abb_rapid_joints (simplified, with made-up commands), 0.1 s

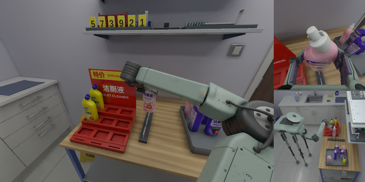R joints 34 114 -69 112 -113 98 85, 770 161 291, 78 -13 -62, -16 -99 1, 76. Torso joints 618. Base. Camera 241 34 557, 83 33 -46, 37 -93 0
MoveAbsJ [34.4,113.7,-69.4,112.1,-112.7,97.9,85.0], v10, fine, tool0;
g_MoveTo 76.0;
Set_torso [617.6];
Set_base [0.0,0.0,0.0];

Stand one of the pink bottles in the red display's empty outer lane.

MoveAbsJ [29.1,113.8,-70.1,109.9,-113.2,94.3,81.8], v400, fine, tool0;
g_MoveTo 59.9;
